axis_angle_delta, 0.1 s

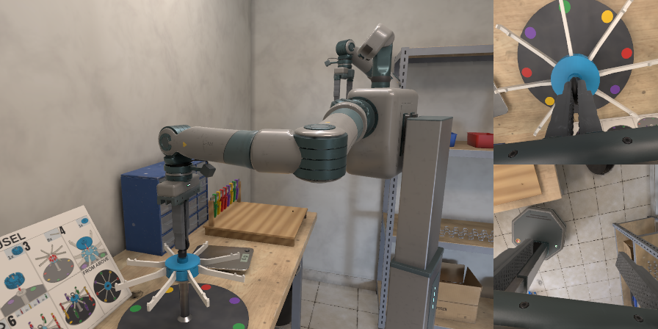R 337 -351 549, 0 0 -100, 0 -100 0, 128. L 281 718 217, 0 0 -100, -36 93 0, 7. Base. Camera -336 1221 571, 62 -76 -19, -78 -63 0

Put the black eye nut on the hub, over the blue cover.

right position: 0.0 0.0 0.0
left position: 0.1 0.0 0.0; rotation: -0.64 0.77 0.00 0.1; gripper: 4.7
base: 0.0 0.0 0.0
